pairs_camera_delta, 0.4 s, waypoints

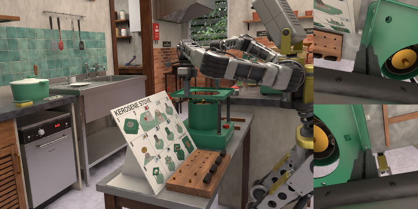R 314 -90 1396, 5 98 20, 44 -20 88, 3. L 136 -48 1213, 3 98 20, 44 -19 88, 3. Base. Camera 1207, -4 -98 -20

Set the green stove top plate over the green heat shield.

R: position x=+1 y=+16 z=+5 rotation rx=+0.4 ry=-0.5 rz=+0.1 grip=-3 | L: position x=+2 y=+16 z=+4 rotation rx=-0.3 ry=-0.4 rz=-0.7 grip=-3
